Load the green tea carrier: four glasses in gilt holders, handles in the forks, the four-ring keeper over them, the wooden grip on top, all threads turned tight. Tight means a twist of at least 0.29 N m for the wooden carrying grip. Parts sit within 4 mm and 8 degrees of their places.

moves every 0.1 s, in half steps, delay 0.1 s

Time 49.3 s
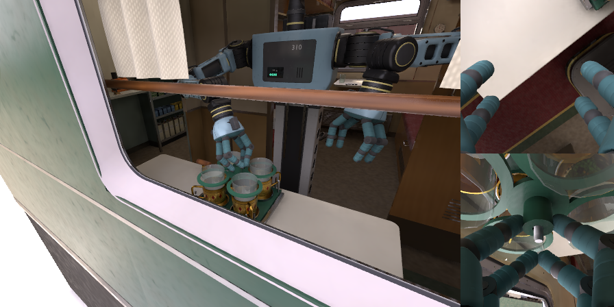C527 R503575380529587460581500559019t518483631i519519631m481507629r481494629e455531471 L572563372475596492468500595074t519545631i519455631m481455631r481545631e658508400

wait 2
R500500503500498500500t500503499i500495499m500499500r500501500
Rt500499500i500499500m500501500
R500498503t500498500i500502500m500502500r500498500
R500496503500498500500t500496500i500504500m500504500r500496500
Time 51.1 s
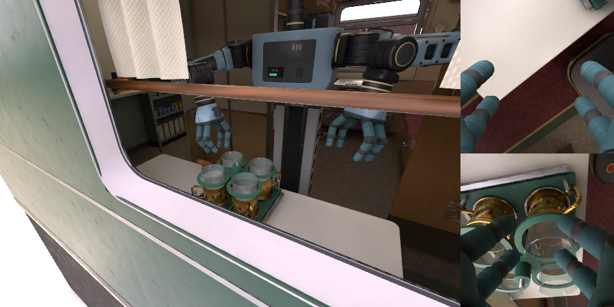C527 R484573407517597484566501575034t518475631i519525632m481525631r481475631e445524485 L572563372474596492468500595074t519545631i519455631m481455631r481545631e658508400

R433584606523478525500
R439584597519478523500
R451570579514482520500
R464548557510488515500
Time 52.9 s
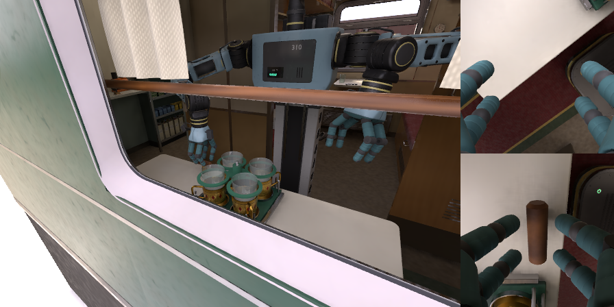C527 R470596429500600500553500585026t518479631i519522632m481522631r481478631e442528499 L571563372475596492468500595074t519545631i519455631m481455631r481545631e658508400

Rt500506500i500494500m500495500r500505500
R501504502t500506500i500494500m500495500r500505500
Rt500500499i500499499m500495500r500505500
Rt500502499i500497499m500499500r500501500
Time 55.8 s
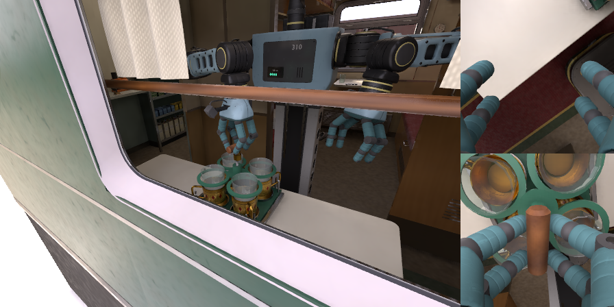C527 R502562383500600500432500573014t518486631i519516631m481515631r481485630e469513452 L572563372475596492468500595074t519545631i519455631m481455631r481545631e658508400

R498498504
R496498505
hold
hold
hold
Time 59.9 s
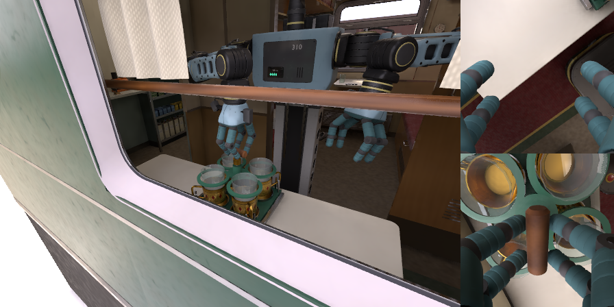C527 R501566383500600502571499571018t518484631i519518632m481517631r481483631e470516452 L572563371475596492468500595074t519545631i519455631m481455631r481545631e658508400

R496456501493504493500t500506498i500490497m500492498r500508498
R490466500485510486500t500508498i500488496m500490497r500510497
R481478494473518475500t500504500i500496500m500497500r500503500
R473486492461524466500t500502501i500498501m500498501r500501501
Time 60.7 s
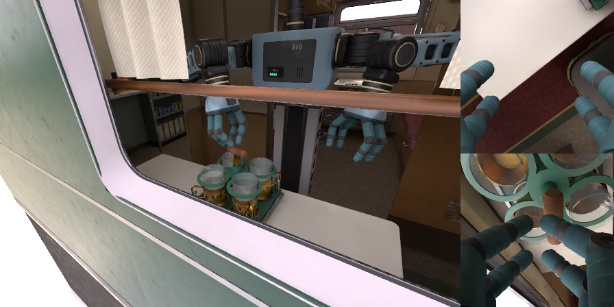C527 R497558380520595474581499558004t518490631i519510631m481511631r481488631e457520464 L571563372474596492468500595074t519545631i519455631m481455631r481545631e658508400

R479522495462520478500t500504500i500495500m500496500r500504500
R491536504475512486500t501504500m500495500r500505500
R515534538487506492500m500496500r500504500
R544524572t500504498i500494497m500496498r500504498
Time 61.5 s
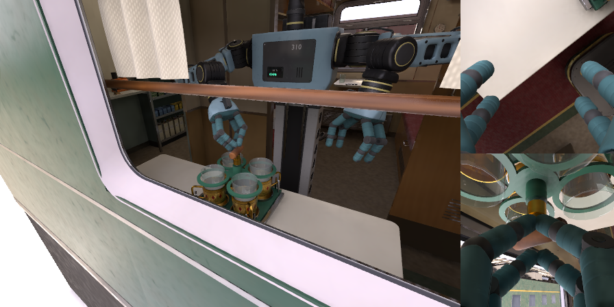C527 R501563387528581448589500546000t519493632i519505631m481506631r481494631e449531481 L571563372475596492468500595074t519545631i519455631m481455631r481545631e658508400

R541500422i500495498
R497498409t500507497i500491496m500492497r500508497
R444500427m500492496r500508496
R403504461i500488495
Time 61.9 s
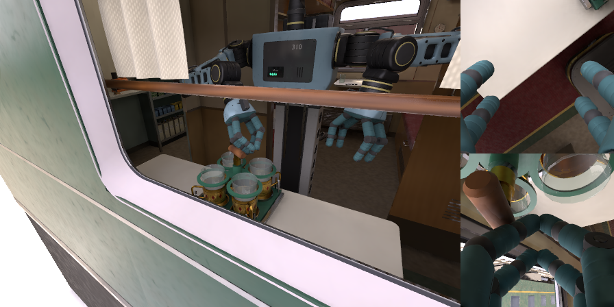C527 R511563378528581449588499547000t519496631i519508632m481506631r481494631e455531470 L572562372474596491468500595074t519545631i519455631m481455631r481545631e658508400

R392504513
R407502556
R460500589m500492497r500508497
R514506603
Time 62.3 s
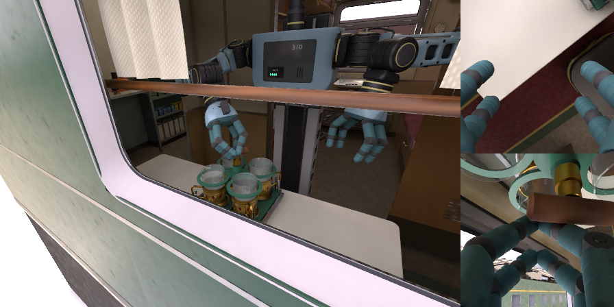C527 R497562374528581448588499547000t519495631i519507632m481506631r481494631e453530473 L572563371475596492468499595074t519545631i519455631m481455631r481545631e658508400

R563504575
R591502536
R593500486
R579498449
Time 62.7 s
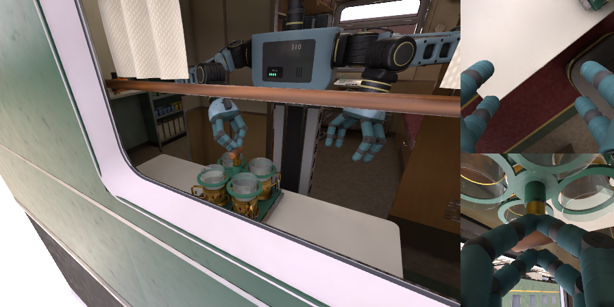C527 R502563387528581448589499546000t519494632i519506631m481506631r481494631e449532481 L571562372475596492468500595074t519545631i519455631m481455631r481545631e658508400

R535498421e543492426
R491498411t499507497e537486437
R438502429
R403506463i500489495
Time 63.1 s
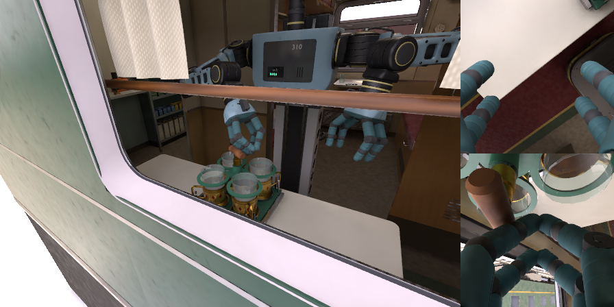C527 R511563378528581449588499547000t519496631i519507632m481506631r481494631e456531470 L572562372474596491468500595074t519545631i519455631m481455631r481545631e658508400

R394504516
R411500561
R465498593
R517508603
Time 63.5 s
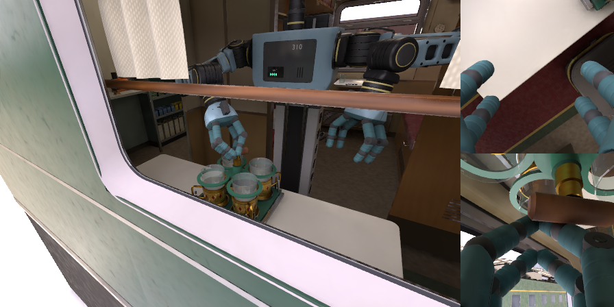C527 R497563375528581448588499547000t518496631i519507632m481506631r481494631e453530474 L572563371475596492468499595074t519545631i519455631m481455631r481545631e658508400

R566504573
R594502532
R595500482
R577500446
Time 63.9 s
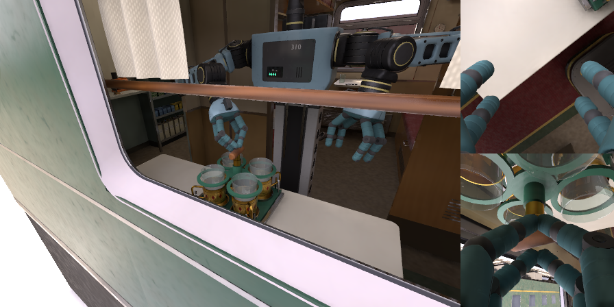C527 R502564387528581448589499546000t518495631i519506631m481506631r481494631e449532481 L571562372475596492468500595074t519545631i519455631m481455631r481545631e658508400

R531498419t500506497i500491496m500493497r500507497
R485498410i500490496
R434502431m500492496r500508496
R399504468i500488495
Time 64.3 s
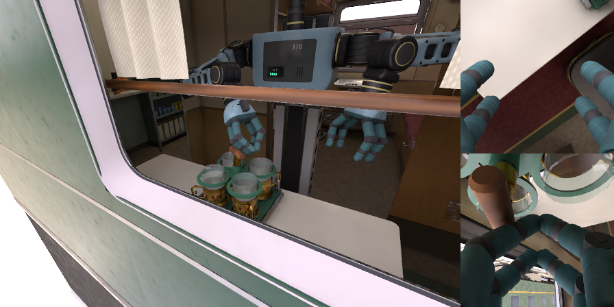C527 R511563377528581449588499547000t519497631i519508632m481506631r481494631e456532470 L572562372474596491468500595074t519545631i519455631m481455631r481545631e658508400

R394504524t500505498
R415502567
R471500594e455500581
R524506600e467504565
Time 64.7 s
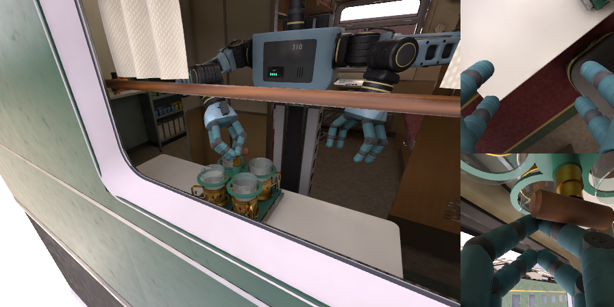C527 R497563375528581448588499547000t519495631i519506632m481506631r481494631e453531474 L572563371474596492468499595074t519545631i519455631m481455631r481545631e658508400

R570504568e490506524
R595502526
R593498479
R573498444
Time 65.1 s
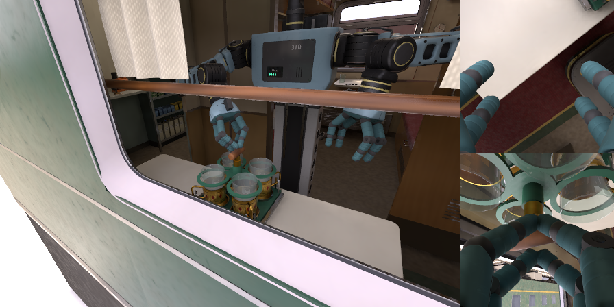C527 R502564387528581448589500546000t519495631i519506631m481506631r481494631e450532481 L571562372475596492468500595074t519545631i519455631m481455631r481545631e658508400

R524498424t500506497i500491496m500493497r500507497
R481498421i500490496
R464490439t500505498m500492497r500508497
R467480464
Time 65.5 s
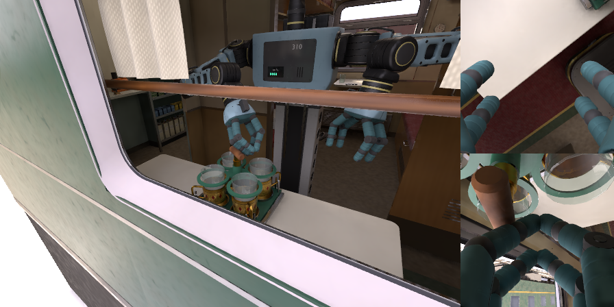C527 R510563378528581449588499547000t519497630i519508632m481506631r481494631e456532470 L572562372474596491468500595074t519545631i519455631m481455631r481545631e658508400

R479468491505500504500t500499499i500495497m500498498r500502498
R487462509514496510500t500488500i500507499m500510500r500491500
R489470523532478521500t500483500i500516499m500517500r500483500
R486486532549454534500t500483500i500517500m500517500r500483500
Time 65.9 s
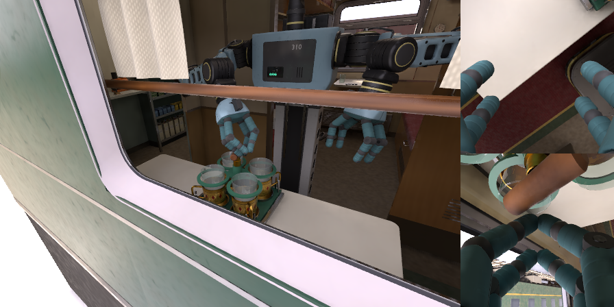C527 R506560373527583451588499547000t519493631i519507631m481507631r481493631e457529467 L571563371475596492468500595074t519545631i519455631m481455631r481545631e658508400

R481498538557420550500m500512500r500488500
R481502543556392558500
R485502538542374556500
R489500533528364546500
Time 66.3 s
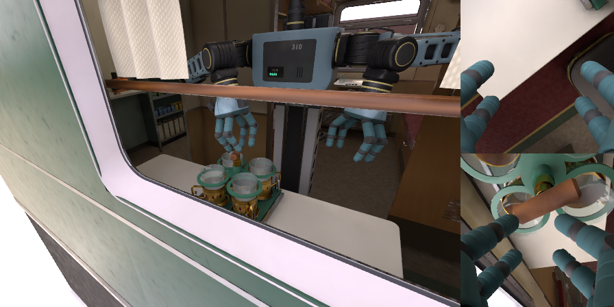C527 R503559379517597482567502574031t519476631i519523631m481523631r481477631e463519458 L572563371475596492468500595074t519545631i519455631m481455631r481545631e658508400

R493498522513360532500
R495498513504358517500
R497500507500356507500
R498500504500358503500
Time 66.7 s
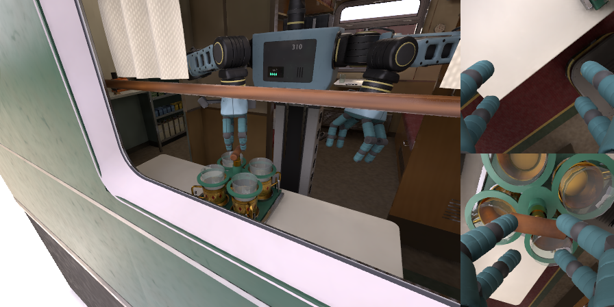C527 R502560383502600500499500600032t519476631i519524631m481524631r481476631e469513452 L572563372475596492468500595074t519545631i519455631m481455631r481545631e658508400

R500500503498360501500
R500498503500366500500
R500498503499386498500
R500498503499412498500
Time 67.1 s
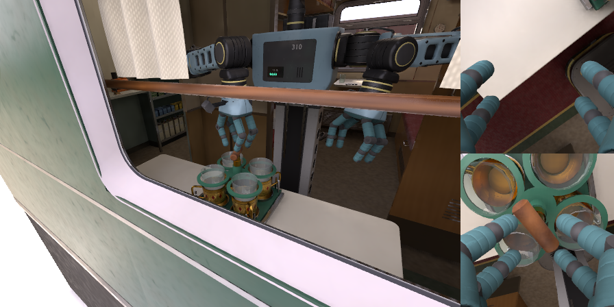C527 R501560383500600500431500572032t519476631i519524631m481524631r481476631e469512452 L572563372475596492468500595074t519545631i519455631m481455631r481545631e658508400

R500500503499446498500
R500498503500472500500
hold
R500498503
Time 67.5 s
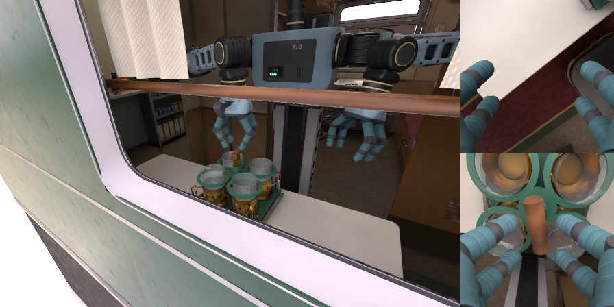C527 R501560383501600500409501541032t519476631i519524631m481524631r481476631e469512452 L572563372475596492468500595074t519545631i519455631m481455631r481545631e658508400

hold
hold
R500500503498492501500
R500500503498486501500
R500506503498482501500
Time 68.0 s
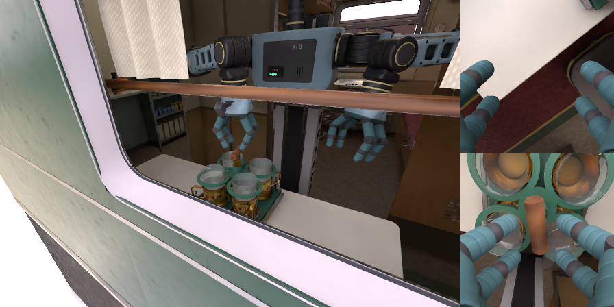C527 R501560383501600501408500539032t519476631i519524631m481524631r481476631e469512452 L572563372475596492468500595074t519545631i519455631m481455631r481545631e658508400

R500514503498482501500t500505500i500494500m500495500r500505500
R500526503498486501500
R498534501
R498534504t500505500i500494500m500495500r500505500
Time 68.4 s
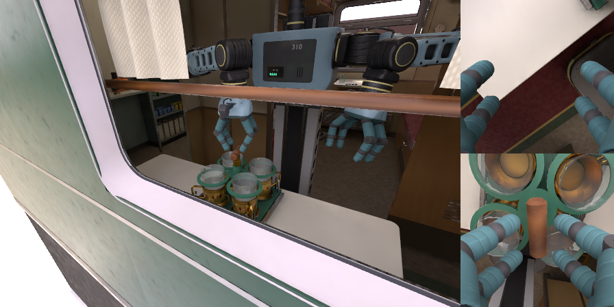C527 R501561383500600500405500531026t519479631i519521631m481521631r481479631e469512452 L572563372475596492468500595074t519545631i519455631m481455631r481545631e658508400

R498528504t500505500i500494500m500495500r500505500
R500518503i500494500
Rt499500500i500497500m500495500r500505500
R500504503500504500500t500505498i500492497m500494498r500507498
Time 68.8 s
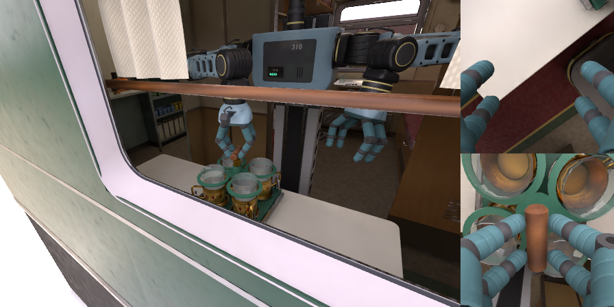C527 R501566383500600500404500529017t519483631i519516632m481517631r481483631e469514452 L572563372475596492468500595074t519545631i519455631m481455631r481545631e658508400

R500502503500512500500t500515494i500477489m500479491r500521491
R500500503500536500500t500523488i500465478m500467480r500533480
R500500503499566498500t500525487i500463476m500464477r500536477
R500498503499602498500
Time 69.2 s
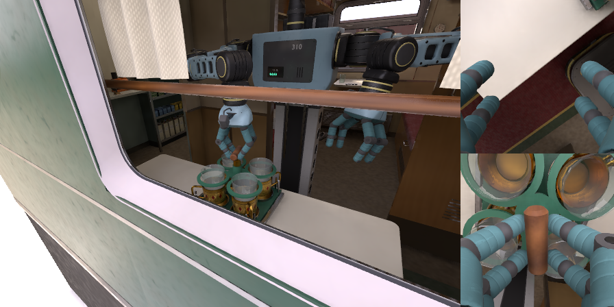C527 R501567383500600500406500535013t519485630i519514631m481515631r481485631e469515452 L572563372475596492468500595074t519545631i519455631m481455631r481545631e658508400

R500498503499628498500r500534478
R500498503500644500500
R500498503500652500500
R500498503500650500500
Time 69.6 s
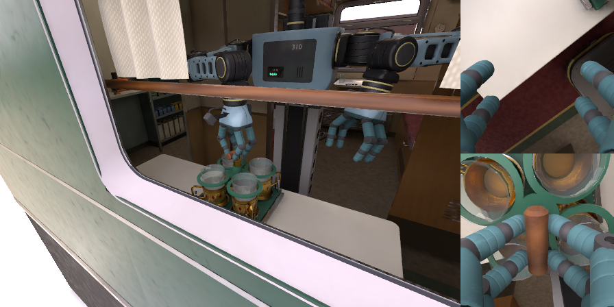C527 R501567383500600500442500582013t519485630i519514631m481515630r481486630e469516453 L572563372475596492468500595074t519545631i519455631m481455631r481545631e658508400

R500498503499642498500e505514497
R500498503499626498500i500467478r500531480
R500496503500608500500
R500496503500586500500
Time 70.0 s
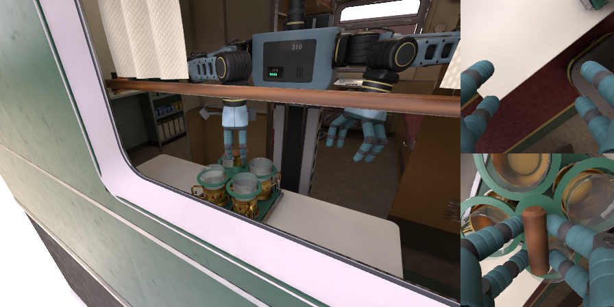C527 R501567383500600500514500599013t518484630i519513631m481516631r481487630e469517453 L572563372475596492468500595074t519545631i519455631m481455631r481545631e658508400

R500496503500570500500
R500496503500550500500
R500496503499532498500
hold
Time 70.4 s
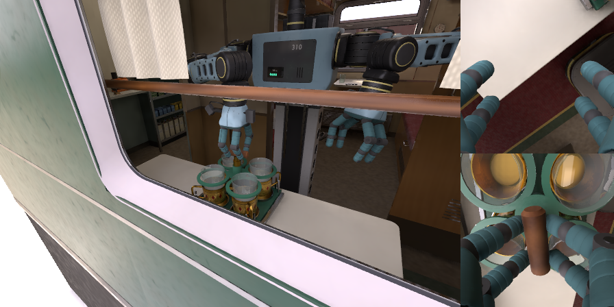C527 R501567383500600500552500585013t518484630i519513630m481516631r481487630e469518452 L572563371475596492468500595074t519545631i519455631m481455631r481545631e658508400

hold
R500496503498506501500
hold
hold
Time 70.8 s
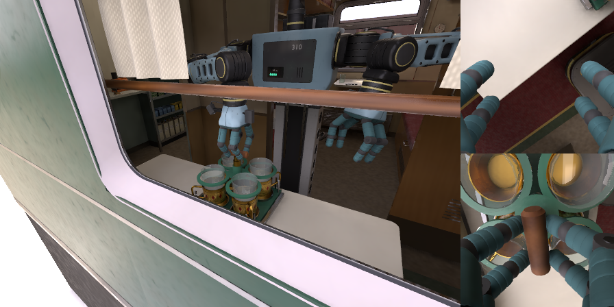C527 R501567383500600500557500582013t518484630i519513630m481516631r481487630e469518453 L572563372475596492468500595074t519545631i519455631m481455631r481545631e658508400

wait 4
R500494503i499467478m499463476r499531480
hold
hold
Rt501513495i500482491m500479491r500517492
R500492503500502500500t500499500i500499500m500500501r500500499
R500490503t500498500i500502500m500502500r500498500
R500484503t500496500i500504500m500504500r500496500
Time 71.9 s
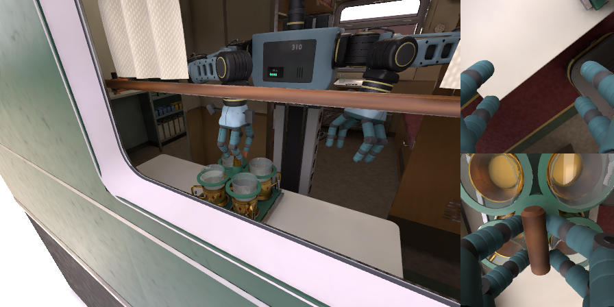C527 R501567383500600500557500582014t518483630i519513631m481517631r481487630e469518453 L572563372475596492468500595074t519545631i519455631m481455631r481545631e658508400

R500472503t500490500i500513499m500509499r500488500
R499458506t500477500i500525500m500521499r500477501
R498452518t501483500i500521500m500518499
R496454540m500512500
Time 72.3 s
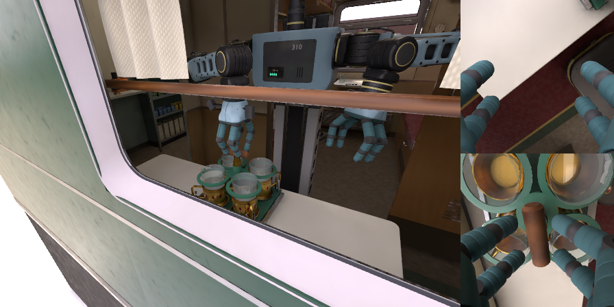C527 R501563383500600500558500582036t518472631i519524631m481526631r481477631e469516452 L572563372475596492468500595074t519545631i519455631m481455631r481545631e658508400

R494462568
R491464595i500502500
R487466617
R486464632
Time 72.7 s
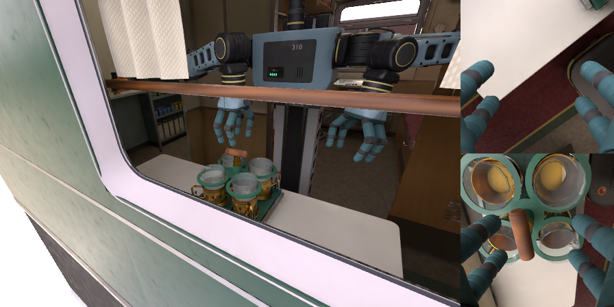C527 R501557391499600499558501581060t519462631i519538631m481538631r481463631e463515457 L572563372474596492468500595074t519545631i519455631m481455631r481545631e658508400

R488468631502500499500
R488470619
R491478595
R493484566
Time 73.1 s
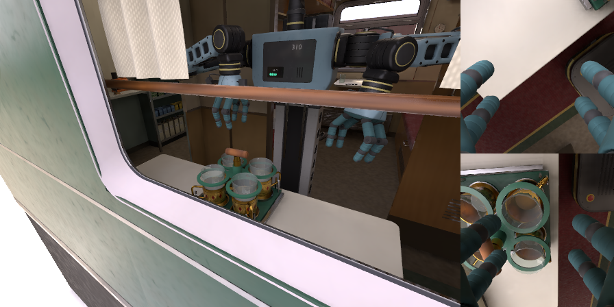C527 R498551410500600498558501581060t519462631i519538631m481538631r481462631e452515469 L572563372474596492468500595074t519545631i519455631m481455631r481545631e658508400

R496492540
R498496521
R500498510
hold
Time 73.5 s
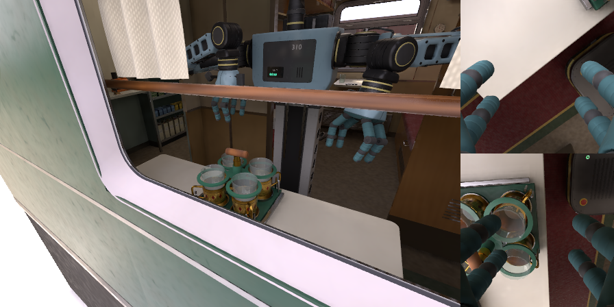C527 R497550418500600499558501581060t519462631i519538631m481538631r481462631e449515474 L572563372475596492468500595074t519545631i519455631m481455631r481545631e658508400

hold
hold
hold
hold
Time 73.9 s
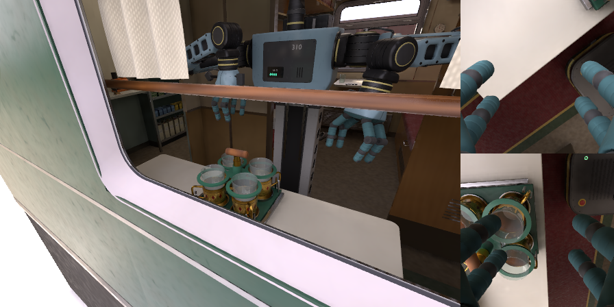C527 R497549418500600500558500581060t519462631i519538631m481538631r481462631e449515474 L572563372475596492468500595074t519545631i519455631m481455631r481545631e658508400

hold
hold
hold
hold
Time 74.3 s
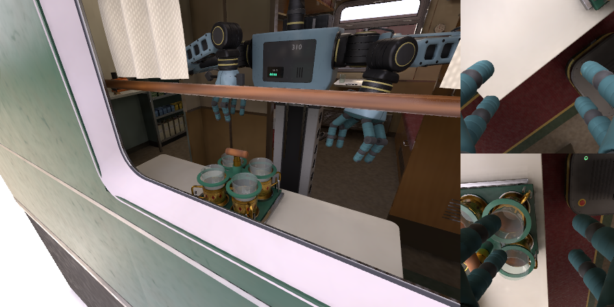C527 R497550418500600500558500581060t519462631i519538631m481538631r481462631e449515474 L572563372475596492468500595074t519545631i519455631m481455631r481545631e658508400

done
